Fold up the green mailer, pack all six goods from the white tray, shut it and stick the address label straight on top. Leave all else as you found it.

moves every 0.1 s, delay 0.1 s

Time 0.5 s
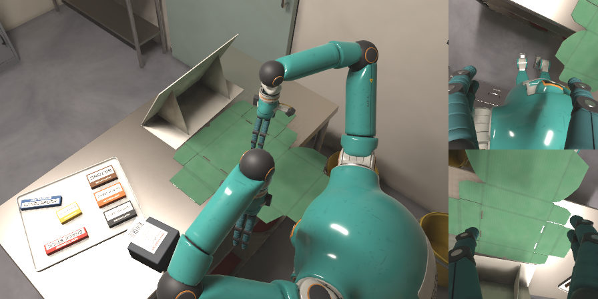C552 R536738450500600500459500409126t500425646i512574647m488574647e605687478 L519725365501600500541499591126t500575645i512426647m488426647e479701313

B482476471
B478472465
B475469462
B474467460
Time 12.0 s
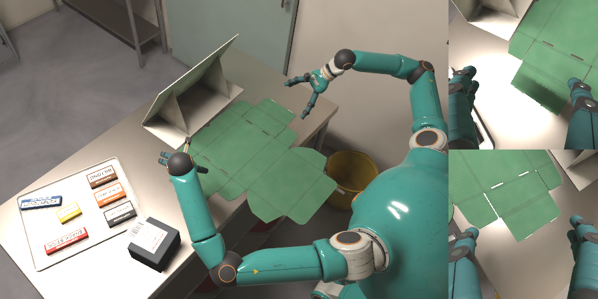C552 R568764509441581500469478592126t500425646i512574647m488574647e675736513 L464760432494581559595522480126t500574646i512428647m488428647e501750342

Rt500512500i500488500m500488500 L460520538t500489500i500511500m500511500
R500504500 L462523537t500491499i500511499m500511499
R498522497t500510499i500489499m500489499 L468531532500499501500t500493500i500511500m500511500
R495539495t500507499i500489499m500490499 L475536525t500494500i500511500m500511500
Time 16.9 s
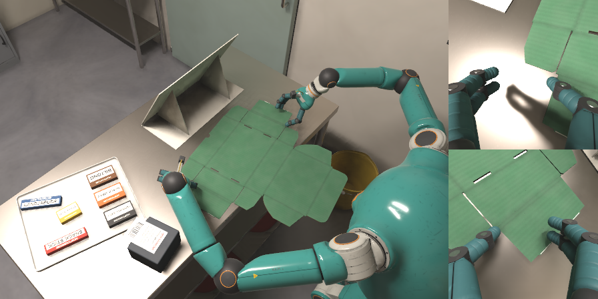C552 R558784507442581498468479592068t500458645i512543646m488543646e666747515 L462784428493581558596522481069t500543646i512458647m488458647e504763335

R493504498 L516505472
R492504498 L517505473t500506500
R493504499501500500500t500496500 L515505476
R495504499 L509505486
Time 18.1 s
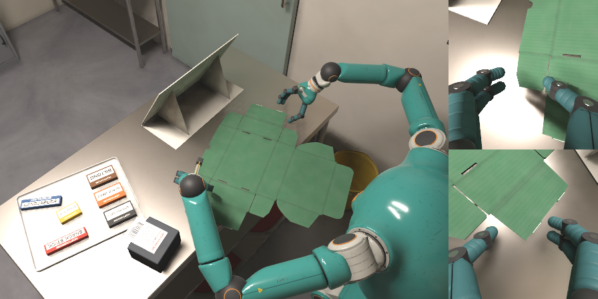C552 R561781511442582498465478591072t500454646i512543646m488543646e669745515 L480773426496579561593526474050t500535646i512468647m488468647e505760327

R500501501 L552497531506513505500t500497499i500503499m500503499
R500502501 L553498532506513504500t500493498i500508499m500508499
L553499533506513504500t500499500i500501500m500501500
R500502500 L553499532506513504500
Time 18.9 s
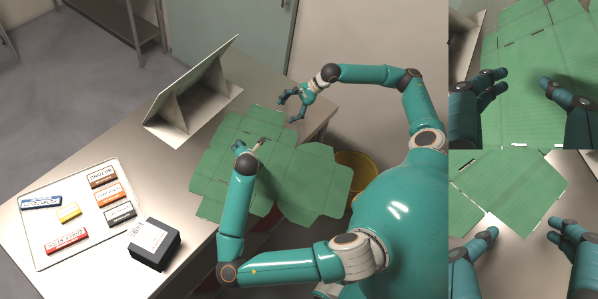C552 R561782512442582498465478591070t500455646i512543646m488543646e669746514 L527772454510568573573545448044t500531646i512470647m488470647e506770348

R500503500 L540513524505510503500
R500502499 L523523514503506502500
R500502500 L509528505
L501520500
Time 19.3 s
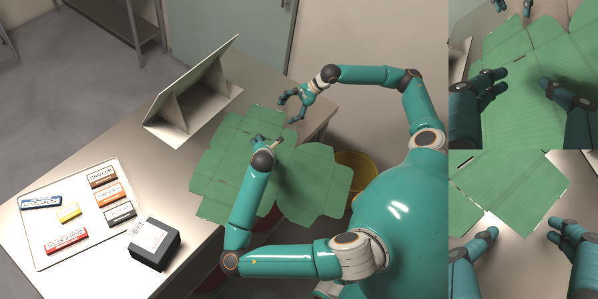C552 R561783511442582498465478591070t500455646i512543646m488543646e669746514 L538780461516565575566550443044t500531646i512470647m488470647e509777354

hold
hold
hold
R500501499 L500501500
R499504499 L500503500
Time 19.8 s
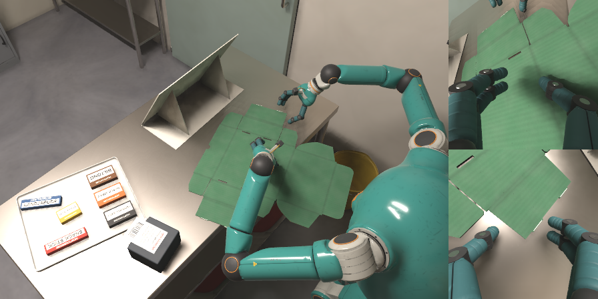C552 R561784511442582498466478591070t500456646i512543646m488543646e669746514 L538782461516564575566550444044t500531646i512470647m488470647e509778353

R499506500 L500505500
R499507501 L500506500
R496506502 L499506500
R492506504 Lt500502500
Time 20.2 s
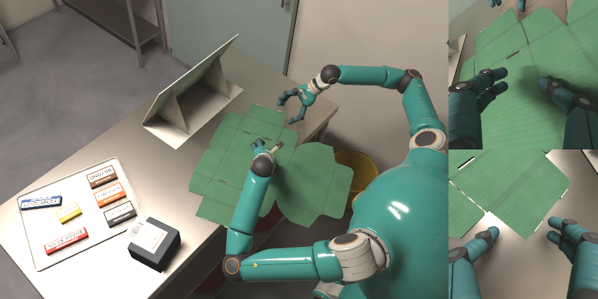C552 R561784511442582497465478591070t500456645i512543646m488543646e669747514 L538783460516564575566550444042t500529645i512470647m488470647e510779352

R483505506
R474505508501499499500 L498504501t500504501
R466505508 Lt500505501
R462505508501498500500 L499503501
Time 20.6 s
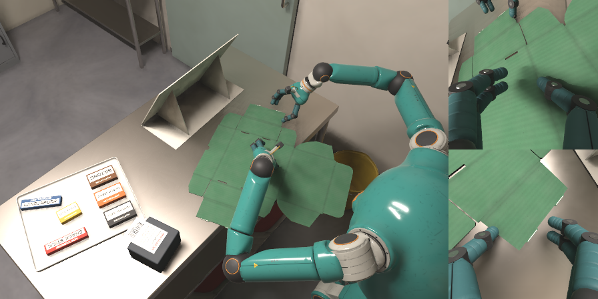C552 R551784514443582496464479591070t500455645i512543646m488543646e658749514 L538783460516564575566550444041t500528644i512470647m488470647e510779352

R460505505502498500500 Lt500507502
R459505502502498499500 Lt500508502
R459505498 Lt500509502
R459505494501498499500
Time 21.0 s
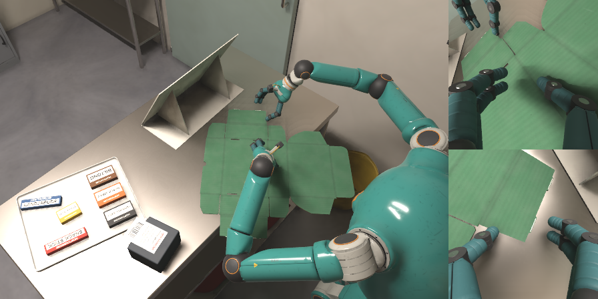C552 R534784515444583494460479589070t500456645i512543646m488543646e640751511 L538783461516564575566550444041t500529645i512470647m488470647e510779352

R460505491502497499500 Lt500509502
R460504488502497499500t500500501 Lt500509502
R461505485502496499500 Lt500510502
R463505482502496499500
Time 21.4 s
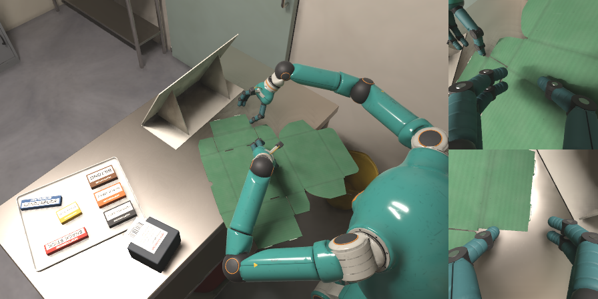C552 R518783510446584491455480587069t500456646i512543646m488543646e622750504 L538783461516564575566550444043t500530645i512470647m488470647e510779352

R465505480502495498500 L500504500t500510501
R466505477502495498500 Lt500510501
R467505474502495498500 L500504500
R470505472502495498500t500499500 L500503500t500511501
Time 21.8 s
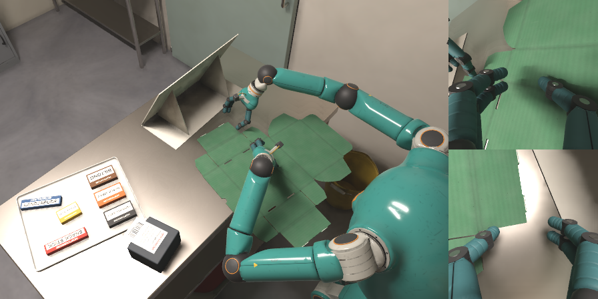C552 R504783500450586488447481583069t500456646i512543646m488543646e606747493 L538783460516564575566550444043t500531645i512470647m488470647e510779352

R472505470502495499500
R475505468503495499500
R478505466503494498500
R480505464502494498500
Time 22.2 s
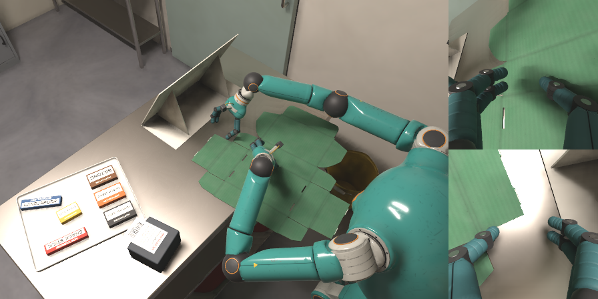C552 R495783487453587485439481577069t500457645i512543646m488543646e594743480 L538783460516564575566550444045t500532645i512470647m488470647e510779352

R482504463502496499500
R485504462502497499500 L501504501
R489505470501497500500 Lt500508502
R493505484t500498500
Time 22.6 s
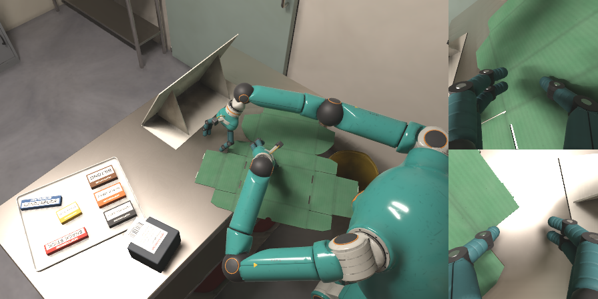C552 R489784472456588483434481573069t500457645i512543646m488543646e588741470 L538783460516564575566550444046t500533645i512470647m488470647e510779352

R497504496501500500500t500498500
Rt500497501 L500504501
Rt500496501 Lt500507501
R498500502
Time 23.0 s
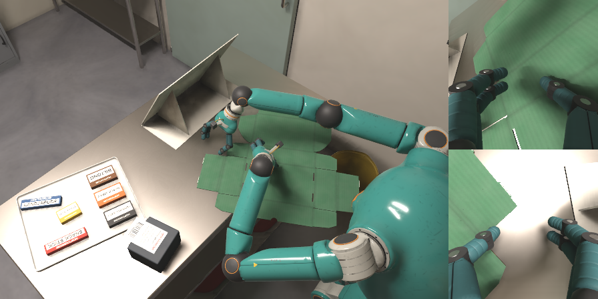C552 R489783471456588484434481573068t500457645i512543646m488543646e588741469 L538782460516564575566550444046t500533646i512470647m488470647e510778352

R499493505
R500486508 Lt500506501
R500482510t500501499 L501503501
R500482510
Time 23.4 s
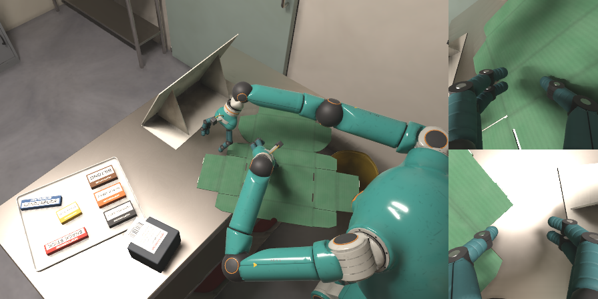C552 R489778474456588484434480573072t500454646i512543646m488543646e587737467 L538782460516564575566549444046t500533646i512470647m488470647e509778353

R501482509e493478478 Lt500505500
R502484509t500501500e496482485
R504489507500501500500e508499515 Lt500504500
R508494507e515512537 Lt500504501
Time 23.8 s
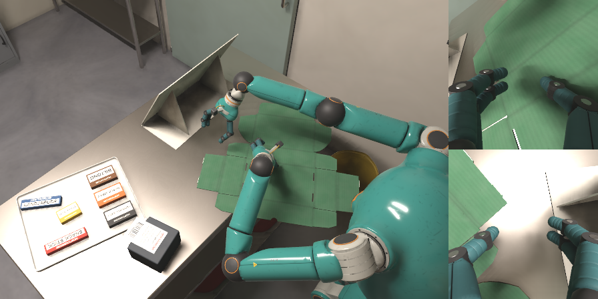C552 R490771477455588484435480573070t500456645i512543646m488543646e586731465 L538783460516564575566550444046t500533645i512470647m488470647e510779353

R510497507 Lt500503501
R509495507500501501500 L500503500
R508494506
R509495507 Lt500503501
